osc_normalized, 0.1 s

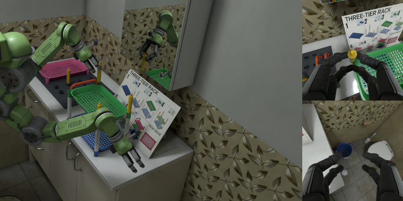R 345 -617 140, 33 -52 -79, -59 -77 26, 49, tips 19 -32 146, 18 33 147, -18 32 147, -18 -33 147. L 573 -117 301, 51 -32 -80, -53 -85 0, 12, tips 18 13 145, 18 -15 145, -18 -4 144, -18 4 144. Base. Camera -521 -1215 1142, 70 47 -54, 62 -77 14

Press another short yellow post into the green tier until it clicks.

[0.000, 0.000, 0.000, 0.000, 0.000, 0.000, 0.22, 0.000, 0.000, 0.000, 0.000, 0.000, 0.000, 0.000, 0.000, 0.000, 0.000, 0.000, 0.000, 0.001, 0.001, -0.026, 0.000, 0.000, 0.000, 1.00, 0.000, 0.000, 0.000, 0.000, 0.000, 0.000, 0.000, 0.000, 0.000, 0.000, 0.000, 0.000, 0.000, 0.000, 0.000]
